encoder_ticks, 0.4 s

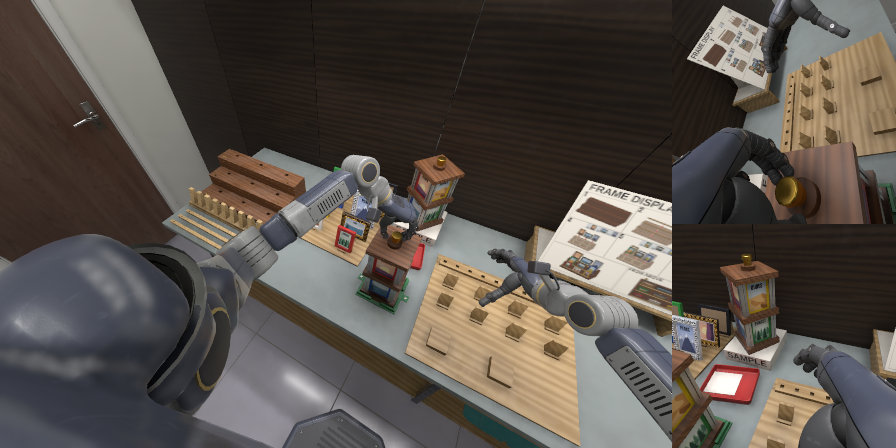R joints 51 60 -95 80 70 -32 38, 583 -117 287, -1 58 -81, 100 2 0, 96, tips 15 -31 112, 21 124 112, 4 125 113, -13 125 109, -29 120 90. L joints 31 52 -54 68 65 -74 -44, 584 128 305, 0 1 -100, -48 88 1, 36, tips 15 -22 124, 23 -72 125, 7 -73 125, -10 -41 66, -22 -39 59. Torso joints 814. Base. Head 30 48. Camera 102 40 873, 57 33 -75, 50 -87 0
2633,2730,967,2961,2839,1688,2486,96,15,-31,112,21,124,112,4,125,113,-13,125,109,-29,120,90,2398,2641,1429,2819,2791,1211,1552,36,15,-22,124,23,-72,125,7,-73,125,-10,-41,66,-22,-39,59,814,0,0,2048,2390,2599

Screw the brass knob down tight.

2632,2730,968,2959,2840,1688,2485,96,15,-31,111,21,124,111,4,125,112,-13,125,109,-29,121,89,2382,2529,1410,3017,2324,1218,2256,36,15,-22,124,24,-73,125,7,-73,125,-10,-40,66,-21,-39,60,814,0,0,2048,2390,2599
